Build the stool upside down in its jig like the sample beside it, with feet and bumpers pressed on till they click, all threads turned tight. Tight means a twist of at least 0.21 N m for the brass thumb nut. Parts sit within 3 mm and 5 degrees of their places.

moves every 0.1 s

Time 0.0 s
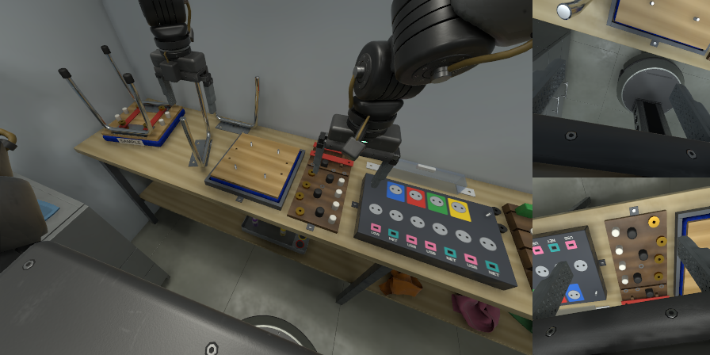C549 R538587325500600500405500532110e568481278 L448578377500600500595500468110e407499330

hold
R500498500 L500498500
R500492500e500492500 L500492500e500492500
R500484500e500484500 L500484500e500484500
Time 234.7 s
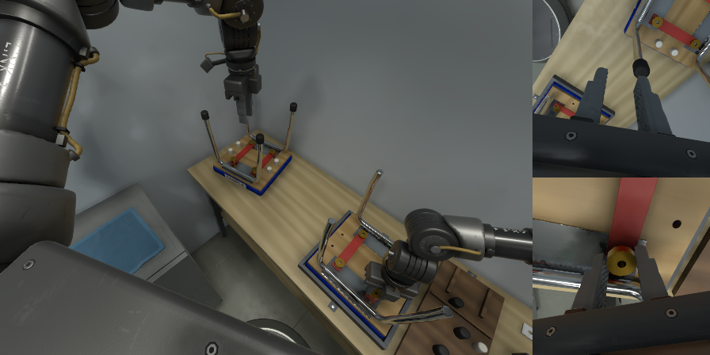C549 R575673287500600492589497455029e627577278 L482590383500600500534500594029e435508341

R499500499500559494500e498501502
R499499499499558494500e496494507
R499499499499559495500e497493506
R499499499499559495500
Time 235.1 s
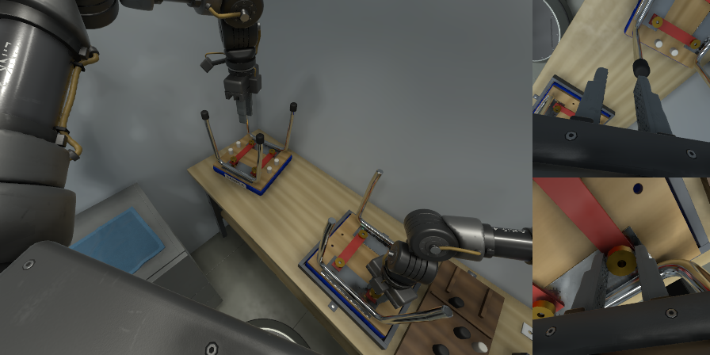C549 R575673287500600492525492403029e627577279 L482590383500600500534500594029e436508341

R499499499499558495500
R499499499499559495500
R499499499500554496510e498496503
R499499500500536497507
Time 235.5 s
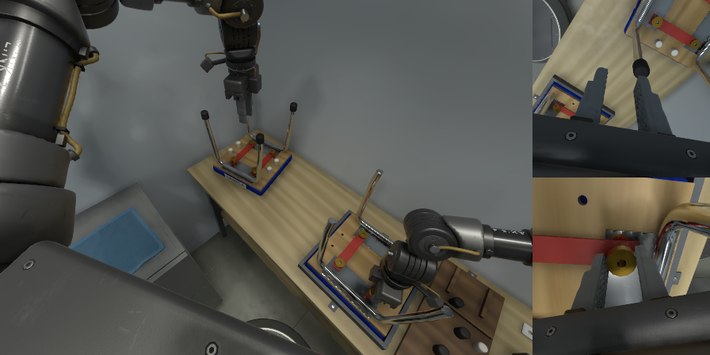C549 R575673287501600492445493416029e627577278 L482590383500600500534500594029e435508341

hold
hold
R500500499500496500500
R501500499500476502500e499494503
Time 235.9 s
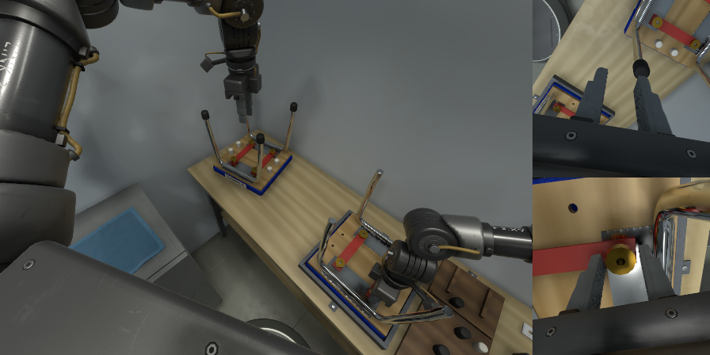C549 R575672287501600491437494422036e627576279 L482590383500600500534500594029e436508341

R500500500500453504500
R500500501500442505500
R500500500499439505500
R500499500499439505500e499493504
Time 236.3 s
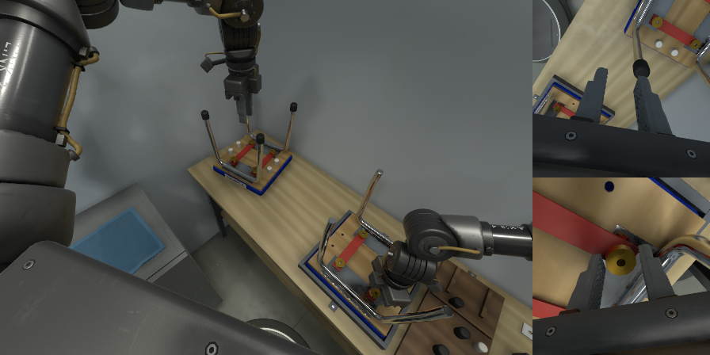C549 R575673287501600491507491401036e626574280 L482590383500600500534500594029e436508341

R500500500499438506500
R500500500500438506500
R500500500500440505500e499493504
R500499500500440505500
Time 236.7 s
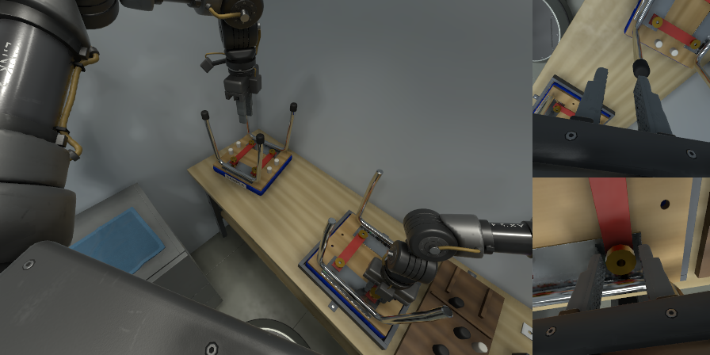C549 R575673287501600491582495443036e625572282 L482590383500600500534500594029e436508342

R499500500500439505500
R500500500500438506500e498492504
R500500500499439506500
R500499500499439505500
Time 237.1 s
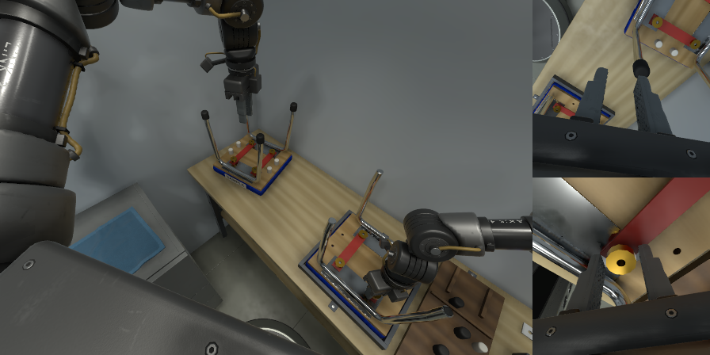C549 R575673287500600491596502527036e624569284 L482590383500600500534500594029e436508341

R500500500500439505500
R500500500500439506500e502503497
R500500499500443505487
R500500499500463503500
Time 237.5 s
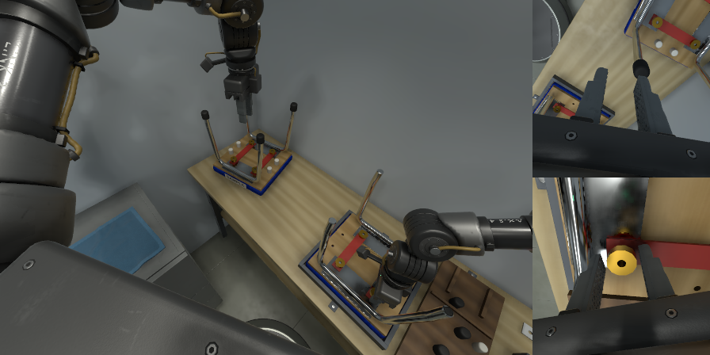C549 R575673287500600491542508590036e624569284 L482590383500600500534500594029e436508341

R500500500500485501500
hold
hold
hold
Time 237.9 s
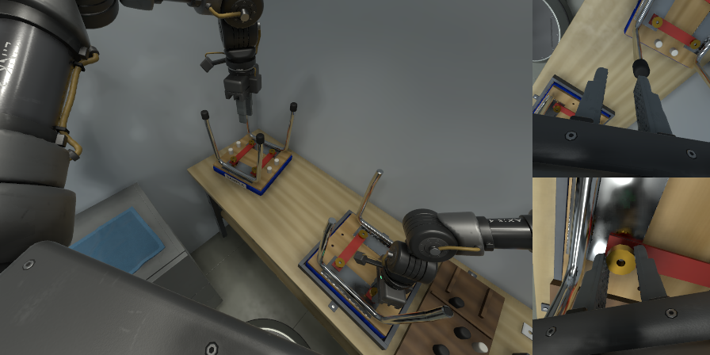C549 R575673287501600492529508595027e624568284 L482590383500600500534500594029e436508341

R500500499499505500494
R500500499500525498500
R500500499500547496500
R500500499500558495500
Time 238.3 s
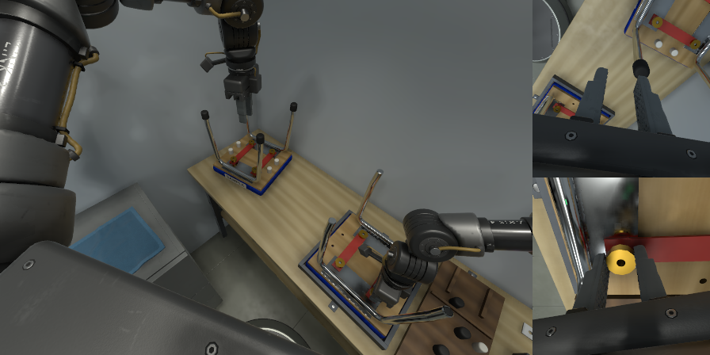C549 R575673287501600492568506573027e625570283 L482590383500600500534500594029e436508341

R500500499500561495500
R500500499500561495500
R500500499500562495500e501504497
R500500500500561494500
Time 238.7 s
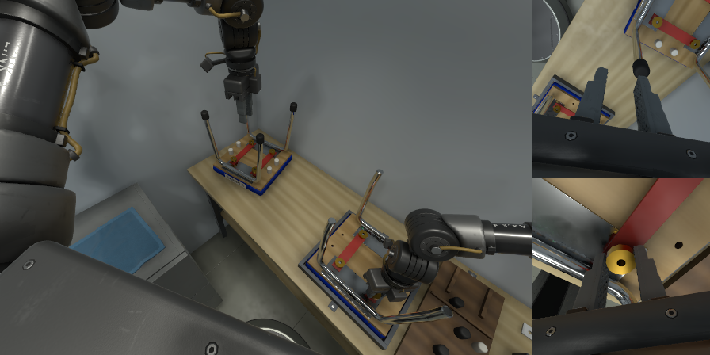C549 R575673287499600491600500494027e626573281 L482590383500600500534500594029e436508341

R500500500500560494500
R500500500500561493500
R500500499500561493500e498505501
R500500499499562493500
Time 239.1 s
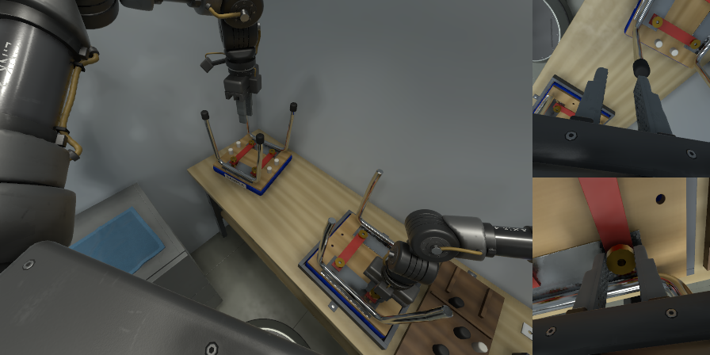C549 R575673287500600493559494419027e627575279 L482590383500600500534500594029e436508342

R500500499499561494500
R500500499499561494500
R500500499499561494500e500504499
R500500499499560495500
